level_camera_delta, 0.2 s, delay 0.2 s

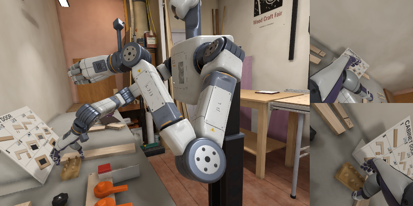R -388 327 614, -11 94 32, -94 0 -33, 79, tips 15 0 124, 21 94 126, 4 94 125, -13 95 122, -28 95 107. L -238 -42 586, -50 4 86, 85 -15 50, 96, tips 15 12 123, 21 -106 124, 4 -106 125, -13 -107 122, -28 -104 102. Base. Camera 386, -1 18 98, 100 8 0

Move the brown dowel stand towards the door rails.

R498534500500500500501t500500500i500500500m500500500r500500500l500500500 L500500500 B500500500
